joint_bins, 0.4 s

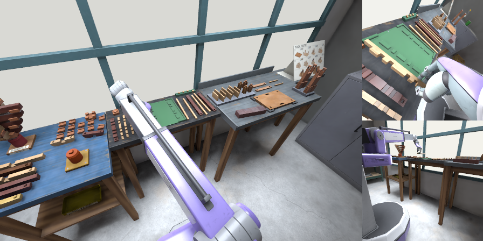R joints -13 101 188 -29 -105 96, 707 71 909, 0 14 -99, 1 -99 -14, 13, tips 15 32 122, 24 61 122, 6 61 123, -8 29 65, -17 31 57. Torso joints 501. Base. Camera 32 138 1487, 67 -30 -68, -41 -91 0

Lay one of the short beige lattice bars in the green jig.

159 135 96 217 135 116 0 128 128 128 128 128 128 128 128 128 128 128 128 128 128 128 128 128 128 128
